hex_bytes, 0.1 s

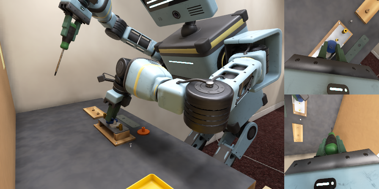R -268 -54 675, -31 91 -28, -36 -39 -85, 29. L -127 255 645, -38 90 18, 43 0 90, 26. Base. Camera 322, -1 25 97, 100 2 0

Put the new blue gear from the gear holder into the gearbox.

800800800800800800FE78048037CD800800800C3B800800800
